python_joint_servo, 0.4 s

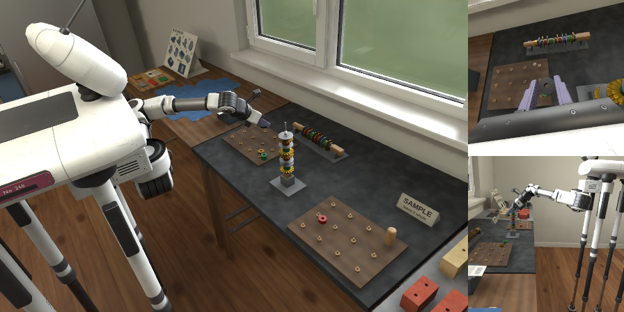R joints -86 98 79 128 115 68 -60, 739 165 219, 69 14 -71, 19 -98 -1, 32. Torso joints 679. Base. Camera 167 -838 902, 31 75 -58, 88 -47 -13
arm.servo_j([-1.508, 1.713, 1.379, 2.231, 2.002, 1.189, -1.040])
arm.gripper.move(0.032)
torso.move(0.679)
base.move(0.000, 0.000, 0.000)

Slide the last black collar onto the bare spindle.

arm.servo_j([-1.434, 1.815, 1.191, 2.255, 1.809, 1.274, -1.053])
arm.gripper.move(0.028)
